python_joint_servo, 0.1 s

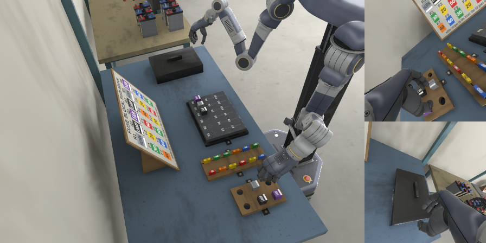R joints 19 27 29 117 -3 -105 -17, 383 -450 167, 0 1 -100, 83 -56 0, 30, tips 15 25 124, 21 69 125, 4 69 125, -12 70 122, -28 72 109. L joints 18 14 28 114 20 -98 -38, 400 381 99, 1 0 -100, -100 -1 -1, 35, tips 15 -22 124, 24 -72 125, 6 -72 125, -10 -40 66, -21 -39 60. Torso joints 589. Base. Camera 785 795 993, -13 -65 -75, -95 29 -8
right.servo_j([0.329, 0.469, 0.508, 2.047, -0.059, -1.835, -0.297])
right.gripper.move(0.030)
right.move_thumb(0.015, 0.025, 0.124)
right.move_index(0.021, 0.069, 0.125)
right.move_middle(0.004, 0.069, 0.125)
right.move_ring(-0.012, 0.070, 0.122)
right.move_little(-0.028, 0.072, 0.109)
left.servo_j([0.314, 0.237, 0.481, 1.984, 0.354, -1.706, -0.666])
left.gripper.move(0.035)
left.move_thumb(0.015, -0.022, 0.124)
left.move_index(0.024, -0.072, 0.125)
left.move_middle(0.006, -0.072, 0.125)
left.move_ring(-0.010, -0.040, 0.066)
left.move_little(-0.021, -0.039, 0.060)
torso.move(0.589)
base.move(0.000, 0.000, 0.000)

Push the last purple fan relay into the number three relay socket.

right.move_thumb(0.015, 0.024, 0.124)
right.move_index(0.021, 0.070, 0.126)
right.move_middle(0.004, 0.070, 0.125)
left.servo_j([0.419, 0.301, 0.524, 1.883, 0.372, -1.732, -0.809])
left.move_little(-0.021, -0.040, 0.060)
